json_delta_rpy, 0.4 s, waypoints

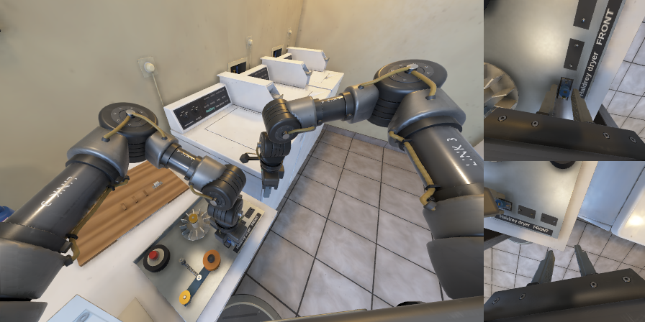R 478 -128 128, 0 0 -100, 99 -13 0, 39. L 353 15 27, 0 0 -100, -63 -77 0, 28. Base. Camera 132 -8 611, 72 -6 -69, -9 -100 0

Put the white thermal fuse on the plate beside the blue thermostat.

{"right": {"position": {"x": 0.0, "y": 0.1, "z": 0.1}}, "left": {"position": {"x": 31.4, "y": 36.4, "z": 67.3}, "rotation": {"roll": 0.0, "pitch": -0.1, "yaw": -1.0}, "grip": 0.28}, "base": {"forward": -0.3, "left": 0.0, "turn_left": 0.0}}
